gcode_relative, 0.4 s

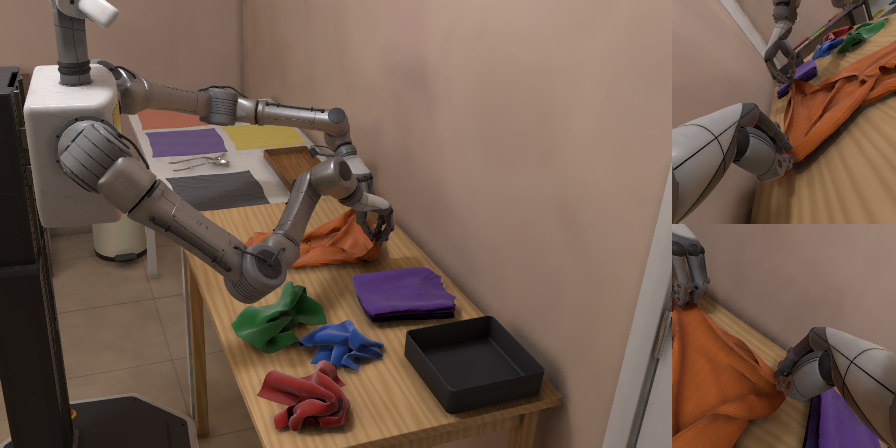R 727 -26 857, 9 5 -99, 99 11 10, 0, tips 19 49 132, 24 58 134, 6 60 135, -11 55 132. L 760 220 821, 7 -25 -97, -23 94 -26, 0, tips 18 -45 132, 24 -61 135, 6 -60 135, -11 -57 132. Base. Camera 145 -1669 1747, 25 86 -44, 96 -26 4

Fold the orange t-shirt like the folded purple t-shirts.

T1 G91 G1 X8.2 Y-17.6 Z11.9 A3.5 B1.2 C1.4 S0.0
T2 G91 G1 X-0.6 Y-3.7 Z19.8 A0.6 B-1.4 C0.5 S0.0
